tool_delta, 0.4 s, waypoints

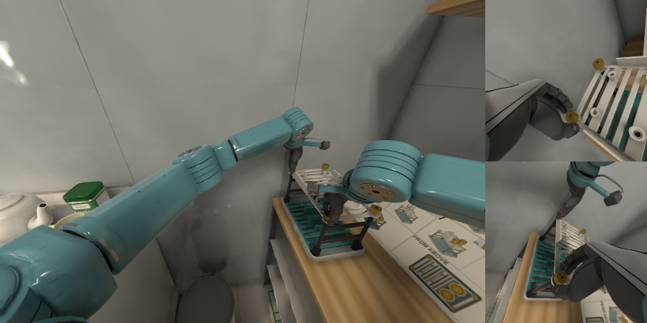R 225 320 297, 1 100 0, 35 0 94, 32, tips 15 23 124, 24 70 125, 6 70 125. L 189 320 526, 0 100 0, -30 0 -95, 32, tips 15 -23 124, 24 -71 126, 6 -70 125. Base. Head 34 29. Camera 508, 0 49 87, 100 0 0

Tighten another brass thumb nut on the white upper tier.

R500501499499500434501t500500500i500500500m500500500 L501500500500500433501t500500500i500500500m500500500 B500500500
